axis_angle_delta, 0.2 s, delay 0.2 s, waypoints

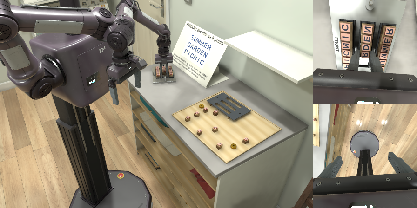R 306 -29 426, 0 0 -100, 0 -100 0, 110. L -36 676 37, 0 0 -100, 78 63 0, 23. Base. Camera 887 -610 1004, -48 62 -62, 81 59 -4

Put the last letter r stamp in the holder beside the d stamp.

right position: 0.0 0.1 0.0
left position: 0.0 0.0 -0.2; rotation: -0.43 -0.04 -0.90 0.1; gripper: 3.0
base: 0.0 0.0 0.0
